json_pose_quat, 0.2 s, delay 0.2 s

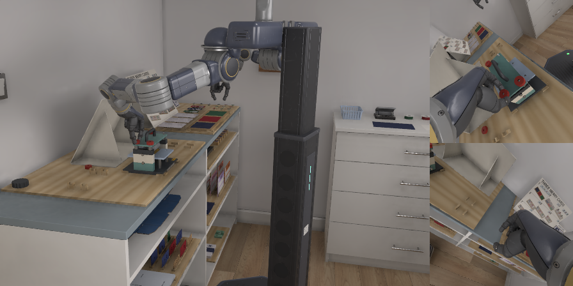R 387 -299 214, -1 -1 -100, 94 34 -1, 17, tips 15 25 124, 15 69 125, 6 43 74, -10 40 66, -22 39 60. L 401 269 137, 0 -1 -100, -18 98 -1, 10, tips 19 -30 124, 16 -64 125, 7 -45 63, -10 -43 56, -22 -42 51. Base. Camera -665 1453 569, 50 -82 -27, -85 -53 1
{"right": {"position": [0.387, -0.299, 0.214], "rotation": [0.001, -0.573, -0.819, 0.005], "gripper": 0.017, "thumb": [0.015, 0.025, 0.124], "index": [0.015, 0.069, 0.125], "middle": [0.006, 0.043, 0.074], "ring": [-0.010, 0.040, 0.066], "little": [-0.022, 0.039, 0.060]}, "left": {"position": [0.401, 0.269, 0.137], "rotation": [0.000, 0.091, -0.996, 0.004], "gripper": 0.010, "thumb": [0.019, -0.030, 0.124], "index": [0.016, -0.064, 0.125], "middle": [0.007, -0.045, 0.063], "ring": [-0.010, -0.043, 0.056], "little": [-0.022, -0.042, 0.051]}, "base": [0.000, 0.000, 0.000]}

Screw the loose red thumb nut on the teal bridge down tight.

{"right": {"position": [0.388, -0.299, 0.213], "gripper": 0.016, "thumb": [0.014, 0.024, 0.124], "middle": [0.007, 0.043, 0.074], "little": [-0.021, 0.039, 0.060]}, "left": {"position": [0.404, 0.271, 0.137], "rotation": [-0.002, 0.094, -0.996, 0.002], "gripper": 0.016, "thumb": [0.018, -0.025, 0.124], "index": [0.016, -0.068, 0.126], "ring": [-0.010, -0.043, 0.055]}}
